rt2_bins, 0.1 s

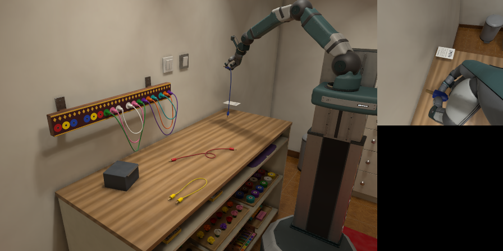R -109 -695 1188, 44 -62 -65, -82 2 -57, 3, tips 18 34 106, 18 58 108, 6 45 62. Base. Camera 1468 191 1506, -74 -56 -37, -60 80 0

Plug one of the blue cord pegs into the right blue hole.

0 127 122 135 131 119 115 255 128 128 128 128 128 128 128 128 128 128 128 128
